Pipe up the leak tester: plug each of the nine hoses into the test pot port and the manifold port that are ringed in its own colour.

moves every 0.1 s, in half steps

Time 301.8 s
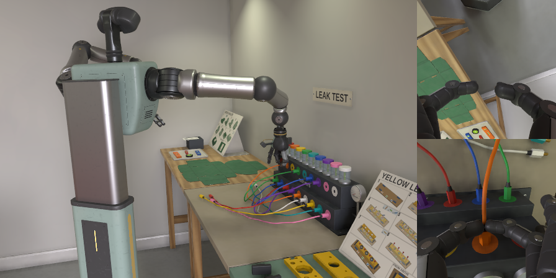C512 R581626691503599512471489595000t500488631i523578646m500506632r477578646e553532618 L413583737500600500403500525019t500520629i523397629m500482631r477398629e345484739

R505494504
R497496502
R496496500
hold
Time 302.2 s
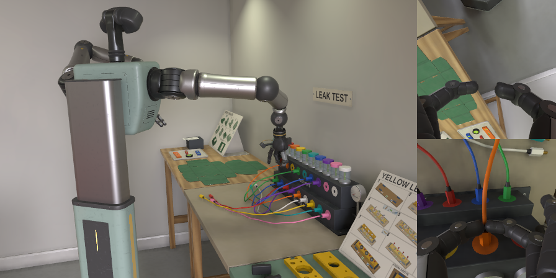C512 R581627691505599514472488595000t500488630i523578646m500506632r477578646e553531615 L414583737500600500403500525019t500520629i523397629m500482631r477398629e345484739

hold
Rt500516489i500500499r500500499
R498496501t500511492i500507496m500485488r500507496
Rt500501497i500517490m500500495r500514492
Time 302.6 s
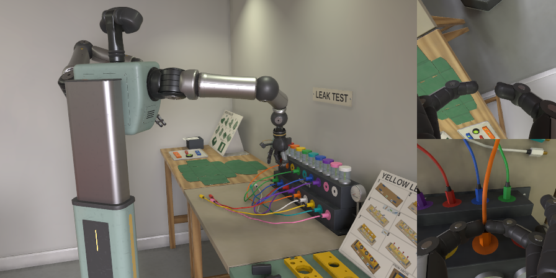C512 R580627691504599514471488595000t500488630i523578645m500506632r477578645e553531615 L414583737500600500403500525019t500520629i523397629m500482631r477398629e344484739

R498492501t500494498i500523486m500510498r500519489
R496478500t500492499i500517489m500512499
R490462499t500492500i500511492m500512501r500512491
R472450500500492500500t500495500m500506501r500508493
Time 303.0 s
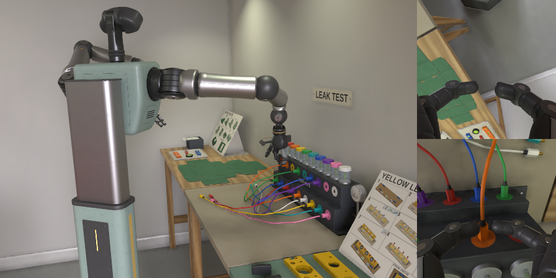C512 R580623691505599514471488595017t500482629i523601631m500516630r477597634e553530614 L414583737500600500403500525019t500520629i523397629m500482631r477398629e344484739

R451444508500480500500t500499500m500501500
R434460514498464501500i500502498
R422480521498450504500
R417494528498444504500
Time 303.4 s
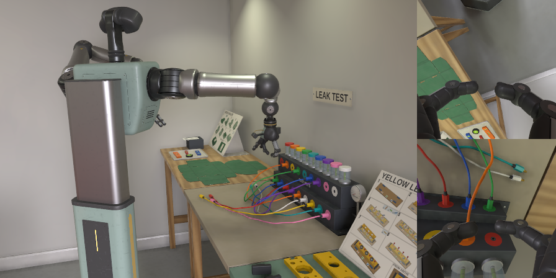C512 R567614694500599514448488584020t500480629i523601631m500518630r477602629e553529614 L414583737500600500403500525019t500520629i523397629m500482631r477398629e344484739

R421498535498444504500
R434498550498444504500e502502562
R451498566498444504500e499498584
R477504579498444504500e493490602
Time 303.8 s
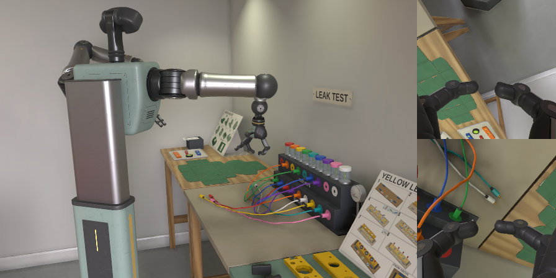C512 R553614705493599511418488555020t500480629i523601631m500518630r477602629e553529626 L414583737500600500403500525019t500520629i523397629m500482631r477398629e344484739

R495514582497444502500e485480616
R507532570498444501500e479484610
R506554554498444501500
R505570527497444499500
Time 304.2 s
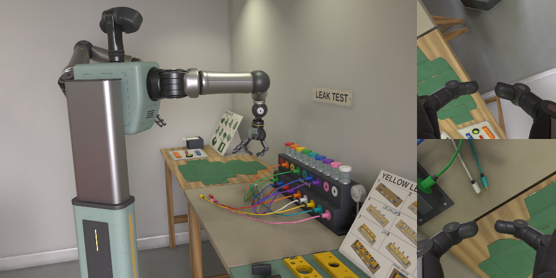C512 R553622721487599504402487516019t500480629i523601631m500518630r477602629e548527649 L414583738500600500403500525019t500520629i523397629m500482631r477398629e344484739

R501578509497446499500
R498578501499454498500
R496574498500464500500
R498558497500480500500
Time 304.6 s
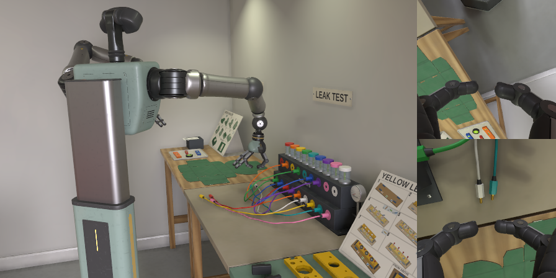C512 R553640722487599498403487481019t500480629i523601631m500518630r477602629e543535660 L414583737500600500403500525019t500520629i523397629m500482631r477398629e344484739

R499540498
R496520498501498497500
hold
R497496499
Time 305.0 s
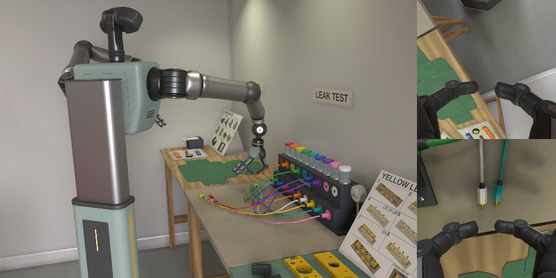C512 R553646722488599497403488478019t500480629i523601631m500518630r477602629e542538662 L414583737500600500403500525019t500520629i523397629m500482631r477398629e344484739

hold
hold
R498508489499502503500
R500518481499504505500
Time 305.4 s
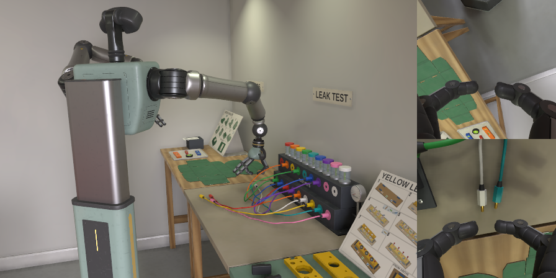C512 R553647721487599497403486479019t500480629i523601631m500518630r477602629e542538662 L414583737500600500403500525019t500520629i523397629m500482631r477398629e344484739

R503528473498506508500
R501534467499508510500
R502538464499508510500
R503538466499506510500
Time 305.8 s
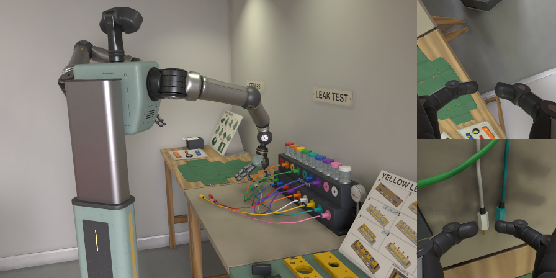C512 R554655714479598497403479485019t500480629i523601631m500518630r477602629e542543660 L414583737500600500403500525019t500520629i523397629m500482631r477398629e344484739

R499532479499504505500
R497522490t500502500i500502498m500499500
R497510499t500505500m500495500
R497506499
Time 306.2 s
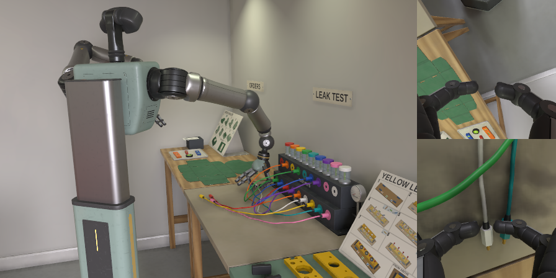C512 R555660713477597496404477486014t500483629i523600631m500515630r477602629e540547661 L414583737500600500403500525019t500520629i523397629m500482631r477398629e344484739

R495504499t500504500m500496501
R494504497t500504500m500496501
R494504497m500496501
R494506497t500501499i500502498m500497499r500500501
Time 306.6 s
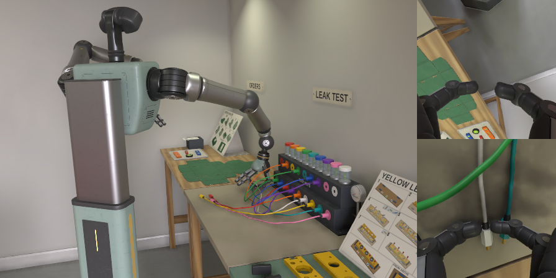C512 R554660713477597497404477486009t500485629i523600631m500512630r477602629e540547661 L414583737500600500403500525019t500520629i523397629m500482631r477398629e344484739

R494508497500500500500t500506496i500499500m500489494r500497503
Rt500511492i500496503m500483488r500494505
R494498497t500512492i500494505m500481488r500494505
R491488496t500513492i500495504m500480488r500494505
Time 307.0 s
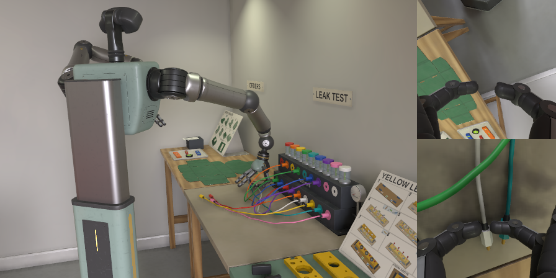C512 R554660713477597497404477486008t500485629i523593637m500511629r477597633e540547661 L414583737500600500403500525019t500520629i523397629m500482631r477398629e344484739

R489472497i500497502r500494505
R486458496i500497502r500493505
R487450494r500493505
R487448494i500497502m500480486r500493504
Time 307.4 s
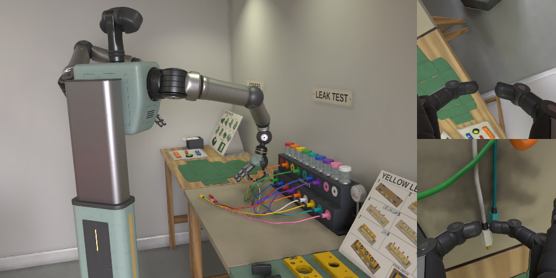C512 R552651712478597497404477486008t500485629i523590639m500511630r477590639e544542656 L414583737500600500403500525019t500520629i523397629m500482631r477398629e344484739

R488456495i500497502r500493504
R490466499
R495480499i500498501r500494503
hold
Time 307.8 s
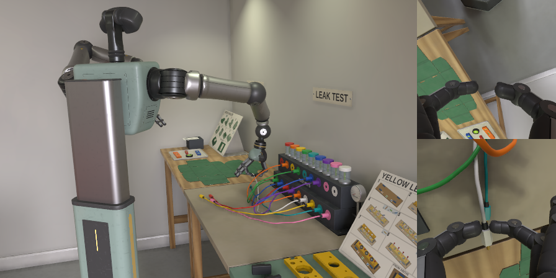C512 R550645712477597497404477486008t500485629i523587641m500511630r477582643e546538652 L414583737500600500403500525019t500520629i523397629m500482631r477398629e344484739

Rr500495502
Ri500498501r500496502
hold
R495498499i500497502r500498501
R484500496
R470506492501500497500
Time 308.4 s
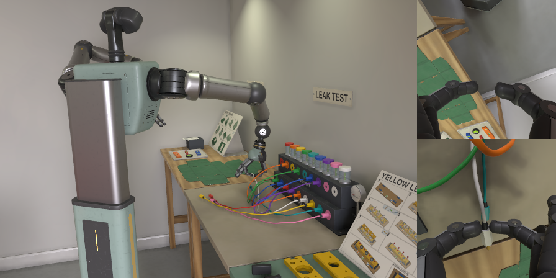C512 R549646712477597497404477486008t500485629i523584643m500511630r477578645e546538652 L414583737500600500403500525019t500520629i523397629m500482631r477398629e344484739

R451514487500500493500i500500499
R437524484503500489500
R441538483502500487500
R455550487502500487500i500496502
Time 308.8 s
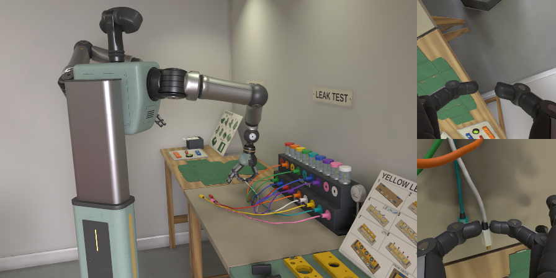C512 R538652709485599497402484486008t500485629i523583642m500511630r477578645e547541648 L414583737500600500403500525019t500520629i523397629m500482631r477398629e344484739

R473548493i500494503
R489534497t500510494i500496502m500484490
R497516499t500503498i500501499m500494497
Rt500499500i500504498m500500501
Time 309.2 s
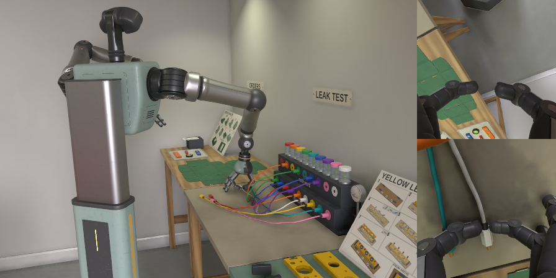C512 R535660708487599498402487486008t500485629i523579644m500511630r477578645e546545649 L414583738500600500403500525019t500520629i523397629m500482631r477398629e344484739

Ri500504498m500501500
Rt500498500
Rm500502500
Rt500496500m500504500
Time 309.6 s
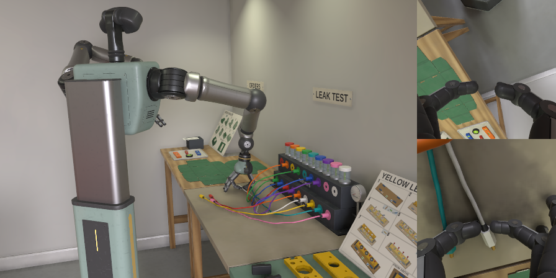C512 R535660708487599498402487486010t500484629i523583643m500512630r477578645e546545649 L414583737500600500403500525019t500520629i523397629m500482631r477398629e344484739

Rt500494500i500507496m500508500r500507497
Rt500493500i500512492m500508500r500513493
Rt500495500i500515490r500516491
Ri500513491r500514491
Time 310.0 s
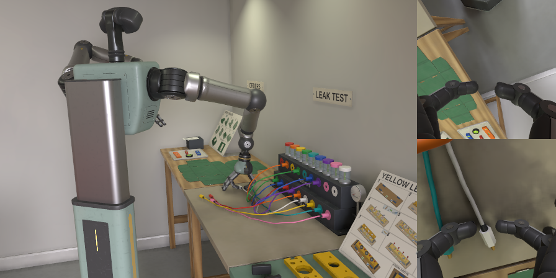C512 R535660708487599498402487486024t500478629i523593636m500519631r477589640e546545649 L414583737500600500403500525019t500520629i523397629m500482631r477398629e344484739

Ri500509494r500512491
hold
Ri500502498r500506495
hold
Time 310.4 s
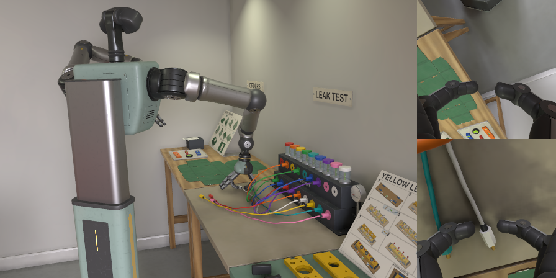C512 R535660708487599498402487486026t500477629i523600631m500520631r477600631e546545649 L414583737500600500403500525019t500520629i523397629m500482631r477398629e344484739

hold
R497494499i500503497
R497484499
R499470498t500501500
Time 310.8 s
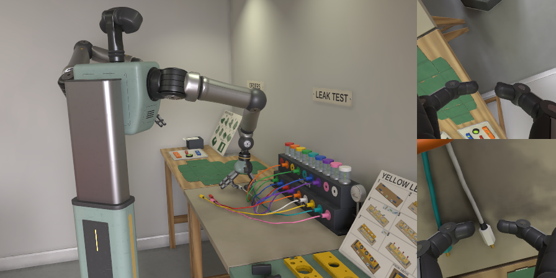C512 R535659708487599498402487486026t500477629i523600631m500521631r477603629e546544648 L414583737500600500403500525019t500520629i523397629m500482631r477398629e344484739

R499456498
R497448499
R497466499
hold
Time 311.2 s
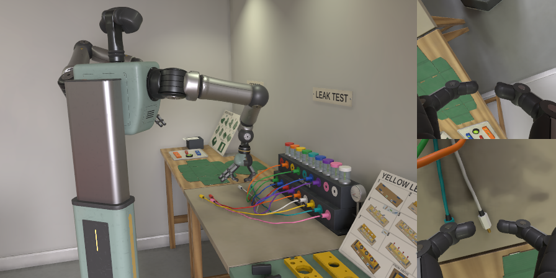C512 R535650708488599498402487486026t500477629i523600631m500521631r477603629e548540646 L414583737500600500403500525019t500520629i523397629m500482631r477398629e344484739

hold
R497498499
hold
R498494504501500497500t500503500i500502498m500497500
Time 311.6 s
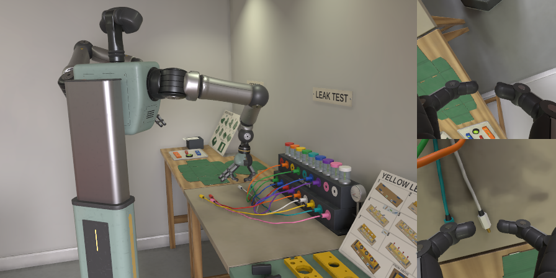C512 R535650708487599498402487486025t500477629i523600631m500521631r477603629e548540646 L414583737500600500403500525019t500520629i523397629m500482631r477398629e344484739

R497490511t500503499m500495498
R494486522501500495500t500501500m500499500e494492525
R493484532501500490500t500501500m500498499
R493482532501500490500t500505498i500501499m500491496r500498502
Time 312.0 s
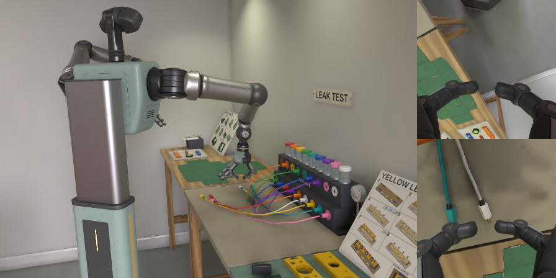C512 R534648713492600499401492486021t500479628i523600632m500518630r477603629e547539650 L414583737500600500403500525019t500520629i523397629m500482631r477398629e344484739

R494486525t500500501i500503497m500500501r500500499
R496488516501500497500t500502500i500503497m500498500r500500499
Rt500499501m500505502r500502498
Ri500504496m500503501r500504496
